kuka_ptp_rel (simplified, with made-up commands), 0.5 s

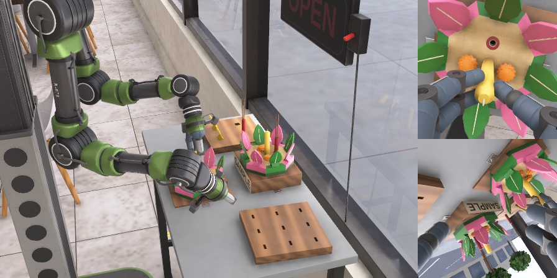R joints 40 -12 111 35 -76 -154, 419 -294 165, 26 74 -62, -68 59 42, 78, tips 0 -48 146, 12 47 147, -12 47 147. L joints -32 0 102 28 -77 130, 417 -43 126, 1 5 -100, 13 -99 -5, 7, tips 0 13 145, 12 -11 147, -12 -11 146. Torso joints 767. Base. Camera 159 -1406 986, 19 85 -50, 97 -24 -4

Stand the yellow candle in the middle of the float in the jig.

R: GRIP(79.3)
L: PTP_REL {A1 0.04, A2 -0.19, A3 -1.55, A4 0.22, A5 1.51, A6 -0.87}
L: GRIP(0.0)
